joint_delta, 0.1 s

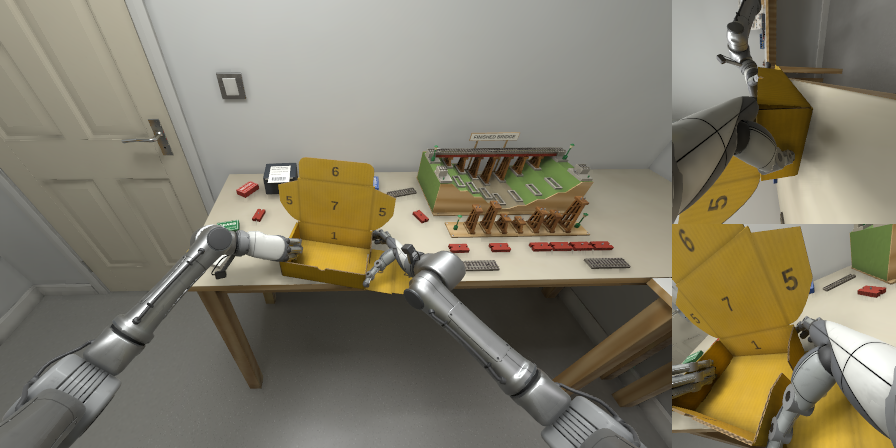R joints 19 28 -32 103 31 -40 76, 665 -93 885, 14 83 -53, 98 -21 -7, 104, tips 6 -40 114, 25 143 111, 7 143 112, -12 143 108. L joints 30 31 -25 92 82 -52 -102, 709 116 881, 70 -34 -63, 35 93 -11, 6, tips 17 -41 134, 24 -62 134, 7 -63 134, -11 -65 131. Torso joints 773. Base. Camera 136 -4 1480, 75 -2 -66, -2 -100 0

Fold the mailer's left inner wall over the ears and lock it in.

R499489503497482496508500t500500501i500500500m500500500r500500500 L494494501491507508473495t501490496i499504499m500501500r500500500 B500500500
